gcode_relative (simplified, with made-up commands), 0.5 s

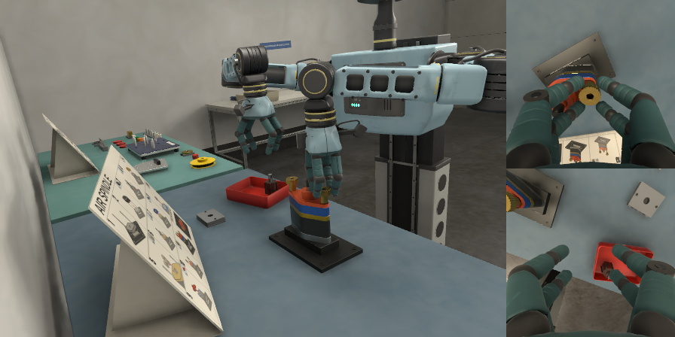R 442 -120 1062, 0 0 -100, 33 -95 0, 50, tips 18 -33 131, 19 33 131, -19 33 131, -19 -33 131. L 486 126 1017, 0 0 -100, 57 82 0, 14, tips 18 15 131, 19 -15 131, -19 -15 131, -19 15 131. Base. Camera 1025 597 1297, -58 -76 -30, -77 63 -11

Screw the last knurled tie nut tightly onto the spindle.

T1 G91 G1 X0.0 Y0.0 Z0.0 A0.0 B0.0 C0.0 S50.7
T2 G91 G1 X-0.2 Y0.0 Z0.0 A0.2 B0.0 C39.3 S2.7
T2 M100 (thumb) -0.1 -7.6 0.2
T2 M100 (index) 0.0 4.0 0.3
T2 M100 (middle) 0.0 8.2 0.0
T2 M100 (ring) 0.0 -9.4 0.3
